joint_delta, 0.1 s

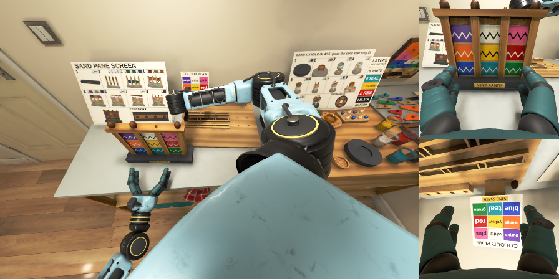R joints 61 60 -79 105 18 -98 16, 532 -431 128, 40 -74 -54, 87 49 -2, 112, tips 19 -66 131, 19 66 131, -19 66 131, -19 -66 131. L joints 20 37 -80 106 77 32 42, 399 -54 74, 65 -75 8, -75 -66 0, 110, tips 19 63 131, 19 -63 131, -19 -63 131, -19 63 131. Torso joints 695. Base. Head -49 55. Camera 101 -55 584, 37 -43 -82, -75 -66 0

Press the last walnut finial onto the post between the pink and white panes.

R499397483372489441496500t500500500i500501500m500499500r500500500 L500500499500499501501499i500500500m500500499r500500500 B500500500
